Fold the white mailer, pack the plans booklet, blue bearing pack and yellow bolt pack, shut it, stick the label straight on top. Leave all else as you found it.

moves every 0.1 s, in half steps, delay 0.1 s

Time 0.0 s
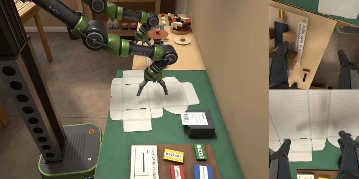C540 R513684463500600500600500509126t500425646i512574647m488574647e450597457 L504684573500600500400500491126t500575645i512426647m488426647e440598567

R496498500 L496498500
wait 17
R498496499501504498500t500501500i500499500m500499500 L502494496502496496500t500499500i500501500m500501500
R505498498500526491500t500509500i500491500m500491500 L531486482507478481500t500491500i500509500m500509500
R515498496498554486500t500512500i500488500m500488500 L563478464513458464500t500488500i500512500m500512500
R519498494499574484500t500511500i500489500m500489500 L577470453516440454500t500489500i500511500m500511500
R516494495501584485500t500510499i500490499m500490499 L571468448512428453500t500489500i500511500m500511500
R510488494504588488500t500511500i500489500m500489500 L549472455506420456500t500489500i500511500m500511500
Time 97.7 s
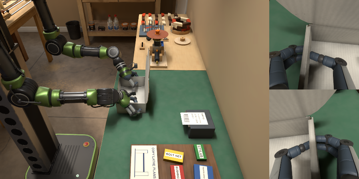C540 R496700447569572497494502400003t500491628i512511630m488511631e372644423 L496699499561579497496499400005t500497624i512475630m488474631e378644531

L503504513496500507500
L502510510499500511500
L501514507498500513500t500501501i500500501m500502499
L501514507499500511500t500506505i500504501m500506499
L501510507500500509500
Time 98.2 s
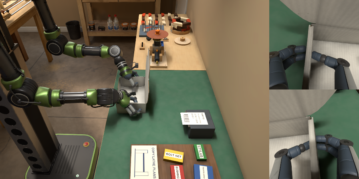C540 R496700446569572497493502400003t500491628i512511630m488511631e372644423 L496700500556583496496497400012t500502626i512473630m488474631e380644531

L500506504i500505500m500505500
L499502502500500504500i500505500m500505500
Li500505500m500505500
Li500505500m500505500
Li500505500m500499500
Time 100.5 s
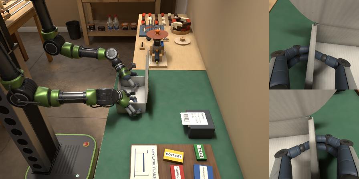C540 R496700446570571497493502400003t500491628i512511631m488511631e372644423 L496700501568573497498498400005t500504628i512483630m488483630e375644532

L496532500497504483500t500501500i500499500m500499500
L494534499t500502500i500498500m500498500
L491536500491502487500t500503500i500497500m500497500
L491538500490502488500t500504500i500496500m500496500
hold
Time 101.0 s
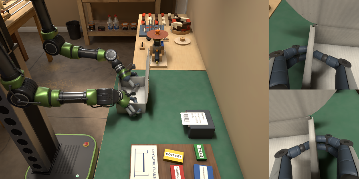C540 R495700446569572497493502400003t500491628i512511631m488511631e372644423 L497700500572569499497502400011t500507629i512479631m488479631e374644532

Lm500498500
Li500500499
hold
hold
L493520505488506496500t500496501i500505500m500505500
L495516506
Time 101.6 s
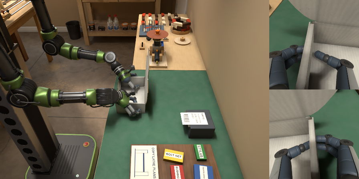C540 R495700446569572496493502400003t500491628i512511631m488511631e371644423 L497701500573568500499502400016t500510629i512477630m488477631e374644532

L496510504489506499500i500500501m500502500
L496504504t500498497i500503498m500503498
L496500504t500492493i500508496m500508496
L497498505493510496500t500487488i500514493m500514493
L497498505t500487489i500515493m500515492
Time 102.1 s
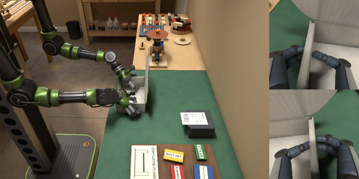C540 R495700446569572496493502400003t500491628i512511630m488511631e371644423 L497702500572569500500500400005t500501625i512479630m488479631e374644532

L497498505494510499500t500490492i500517492m500517491
L497496505493510501500t500490493m500517491
L497496505492510503500
L498498504492510507500
L498498504494510513500
L497498505495510520500
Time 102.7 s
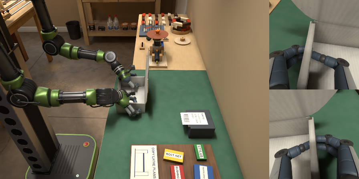C540 R495700446569572496493502400003t500491628i512511630m488511631e371644423 L497701500571570500500500400003t500500625i512480630m488479631e374644532

L497500505493510528500
L498500504494510530500
L498498504495508533500
L499498502496506530500
L500498500498504526500
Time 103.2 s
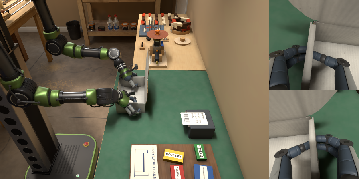C540 R495700446569572496493502400003t500491628i512511630m488511631e371644423 L496702501558581497497498400003t500502625i512482630m488481631e381644531

L500498500
L500498500
hold
hold
hold
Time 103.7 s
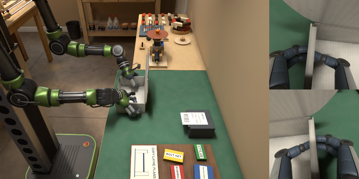C540 R495700446569572497493502400003t500491628i512511630m488511631e371644423 L496701501551586496496497400004t500502626i512482629m488481631e383643531

R498510499501498489500t500509494i500492496m500492496 Lt500494495i500507497m500508496
R498506499502498492500t500501500i500499500m500499500 L501498503t500499500i500501500m500501500
R498502499501498494500t500498500i500501500m500501500 L500498504t500501500i500499500m500499500
R496498498502498496500t500497500i500503500m500503500 L500496504499500502500t500502500i500497500m500497500
R496492498503500499500t500497499i500504499m500504499 L502496505t500503499i500496500m500496499
R494482499502500501500t500492500i500508499m500508499 L499492506t500512500i500492500m500492499
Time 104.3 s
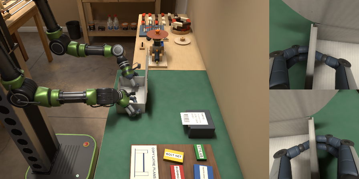C540 R495700446568573497493502400008t500488628i512513631m488514631e371644423 L496701501550586495496497400009t500505627i512480630m488480631e384643531

R487452500502500501500t500482500i500515500m500514500 L493468505t500522501i500487504m500487502
R478420500t500481500i500513500m500512500 L484438505t500525501i500490501m500491500
R465398498499502502500t500489501 L478408504t500515502i500496500m500497500
R453390490501506503500t500498501i500503500 L472392506
R433404473501516507500t500494506i500509505m500509505 L466386519501500498500t500502501m500501499
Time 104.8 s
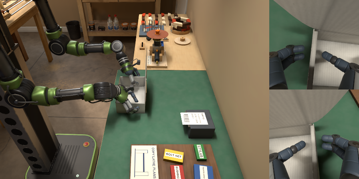C540 R492688446567574497493503400041t500469629i512528630m488527631e365644422 L494691502550586495496497400044t500530628i512469631m488469631e380644531

R415422451503526513500t500486516i500513514m500513514 L458388535500498496500
R405442426507538517500t500478515i500519514m500519514 L446392558499498493500
R411454406512548521500t500477510i500525510m500526510 L437398578500496491500
R433460384517560524500t500473503i500529504m500529504 L430402590501496489500
R461462367525570526500t500479501i500520502m500521502 L429406598501496489500
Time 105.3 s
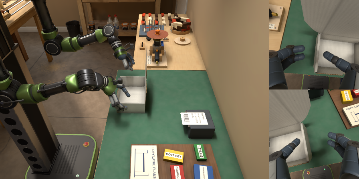C540 R475674433558581487471506405089t500446645i512552646m488552646e352643422 L485669512554584496497497400044t500531629i512470630m488470630e370644532

R488464353530580529500t500485500i500513501m500514500 L428408600499496488500
R506464344535584529500i500507500m500506500 L429408601500496487500
R515464340535586529500i500504500 L428408600502496487500
R517462336537588529500 L428406600502496487500
R518462335538588528500 L427406602501496489500
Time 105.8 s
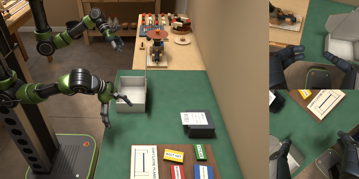C540 R473667404531593482424513436126t500427646i512572647m488572647e365644422 L471651532561579497499496400044t500531629i512470630m488470630e362643529

R518460335538588528500 L429410597501496489500
R516462334538588528500 L446436572
R516462343533584528500 L469464540
R511472385523562521500 L487486516501498498500
R506482434
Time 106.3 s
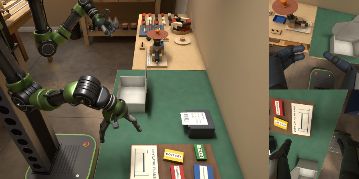C540 R476660372505600497400505493126t500427646i512572647m488572647e388640409 L460637546565576498501497400044t500531629i512470630m488470630e363644527

R500492473504514504500
hold
hold
hold
hold
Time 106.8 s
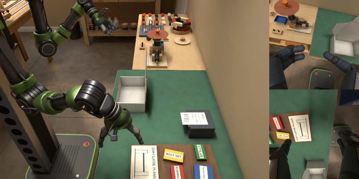C540 R477659367502600500400502503126t500427646i512572647m488572647e390639407 L460637547565576499501497400044t500531629i512470630m488470630e363644527

hold
L498500504
hold
hold
hold
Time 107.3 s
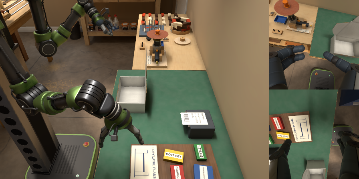C540 R477659367502600500400502503126t500427646i512572647m488572647e390639407 L460637547565576499501497400044t500531629i512470630m488470630e363644527

hold
Lt500501501m500499501
Lt500506506i500495506m500494506
Lt500520514i500481514m500481514
Lt500534516i500466516m500467516
Lt500534511i500463510m500464510
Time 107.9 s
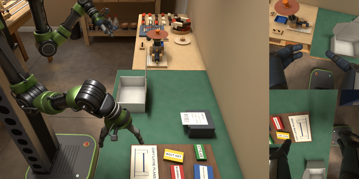C540 R477659367502600500400502503126t500427646i512572647m488572647e390639407 L460637547565576499501497400081t500550642i512452644m488452644e364644527

Lt500522504i500475503
Lt500512500i500488500m500488500
Lt500506499
Li500499500m500499500
hold
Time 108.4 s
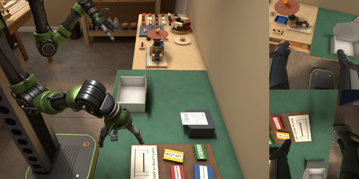C540 R477659367502600500400502503126t500425646i512574647m488574647e390639407 L460637547565576499501497400126t500575646i512426647m488426647e364644527

hold
Rt500499500i500501500m500501500
Rm500502500
Rt500498500i500502500
Rt500499500i500501500
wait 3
B501500500
B508502500
B521505500
B533508501
B541510501
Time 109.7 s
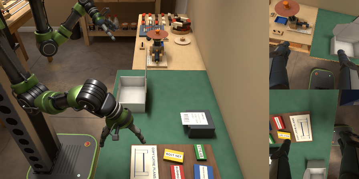C540 R483658368502600500400502503126t500425646i512574647m488574647e398639408 L466636548566575499502497400126t500575646i512426647m488426647e371644528

B542511500
B536509500
B523506500
B509502500
hold
